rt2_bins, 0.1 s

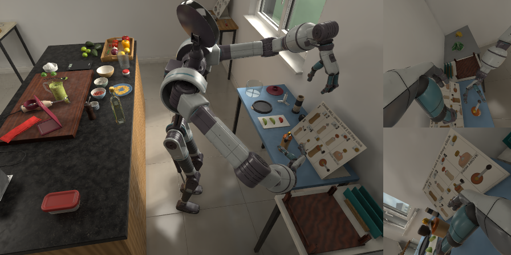R 663 -72 952, -29 96 -4, 95 29 -10, 119, tips 22 -13 152, 30 129 154, 6 130 155. L 678 -27 1387, -10 11 -99, -63 76 15, 78, tips 21 -9 153, 34 -107 155, 9 -107 154. Base. Camera 217 -1126 2036, -12 71 -69, 99 17 0

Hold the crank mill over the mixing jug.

0 126 133 128 128 128 128 14 128 130 128 128 126 128 128 125 128 128 128 128 128 128 128 88 128 128 128 128 128 128 128 128 128 128 128 128
